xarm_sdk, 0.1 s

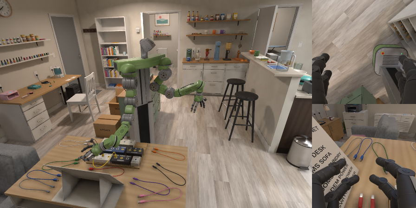R 261 -723 944, -50 -77 -41, -84 54 0, 56, tips 18 -41 147, 18 31 150, -18 18 147, -18 -18 147. L 362 385 982, 0 0 -100, 0 -100 0, 126, tips 18 74 147, 18 -74 147, -18 -74 147, -18 74 147. Base. Camera 1344 -870 1775, -73 54 -43, 61 79 -4
right.set_servo_cartesian([260.9, -723.1, 943.9, 179.7, -66.1, -122.7])
right.set_gripper_position(379)
right.move_thumb(18.4, -41.1, 146.6)
right.move_index(18.4, 31.1, 150.2)
right.move_middle(-18.4, 18.0, 146.5)
right.move_ring(-18.4, -17.5, 146.6)
left.set_servo_cartesian([362.0, 385.2, 981.8, -180.0, 0.1, 0.0])
left.set_gripper_position(850)
left.move_thumb(18.4, 74.0, 146.6)
left.move_index(18.4, -74.1, 146.5)
left.move_middle(-18.4, -74.1, 146.5)
left.move_ring(-18.4, 74.1, 146.5)
base.move(0.0, 0.0, 0.0)

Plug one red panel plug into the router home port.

right.set_servo_cartesian([274.9, -714.6, 911.0, 180.4, -65.7, -123.3])
right.set_gripper_position(376)
right.move_thumb(18.4, -41.7, 146.9)
right.move_index(18.4, 31.2, 150.4)
right.move_middle(-18.4, 18.4, 145.9)
right.move_ring(-18.4, -17.7, 146.7)
left.set_servo_cartesian([362.2, 385.1, 981.8, -180.0, 0.1, 0.0])
base.move(0.0, -0.1, 0.0)
